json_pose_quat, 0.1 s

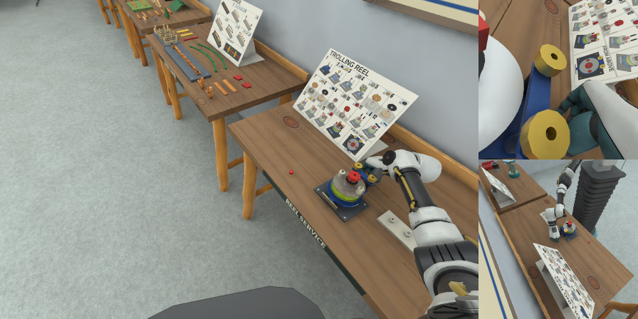R 474 -565 865, 0 0 -100, 100 0 0, 13, tips 15 27 125, 15 67 125, 6 43 74, -10 40 66, -21 40 59. Base. Camera 67 -19 1554, 64 -11 -76, -18 -98 0
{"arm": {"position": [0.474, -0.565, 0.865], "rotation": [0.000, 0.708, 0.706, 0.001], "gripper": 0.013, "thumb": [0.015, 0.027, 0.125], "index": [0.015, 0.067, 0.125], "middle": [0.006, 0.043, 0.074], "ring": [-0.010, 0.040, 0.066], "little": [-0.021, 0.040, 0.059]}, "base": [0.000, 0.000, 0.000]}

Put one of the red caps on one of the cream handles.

{"arm": {"position": [0.474, -0.565, 0.864], "rotation": [0.001, 0.709, 0.706, 0.002], "gripper": 0.006, "thumb": [0.015, 0.033, 0.124], "index": [0.015, 0.062, 0.125], "ring": [-0.010, 0.041, 0.065]}}
